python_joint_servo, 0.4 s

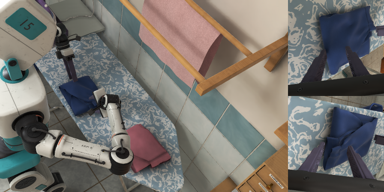R joints 87 46 -101 117 97 -48 63, 387 -32 54, -1 56 -83, -2 83 56, 60. L joints 82 73 -96 123 -75 54 43, 361 169 52, 1 -56 -83, 2 -83 56, 51. Torso joints 375. Base. Camera -20 -817 1361, 40 44 -80, 84 -52 14
right.servo_j([1.523, 0.803, -1.759, 2.038, 1.701, -0.834, 1.102])
right.gripper.move(0.060)
left.servo_j([1.427, 1.275, -1.671, 2.154, -1.307, 0.949, 0.745])
left.gripper.move(0.051)
torso.move(0.375)
base.move(0.000, 0.000, 0.000)

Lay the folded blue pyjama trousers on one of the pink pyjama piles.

right.servo_j([1.491, 0.780, -1.774, 2.014, 1.665, -0.807, 1.111])
right.gripper.move(0.065)
left.servo_j([1.383, 1.267, -1.689, 2.133, -1.326, 0.907, 0.713])
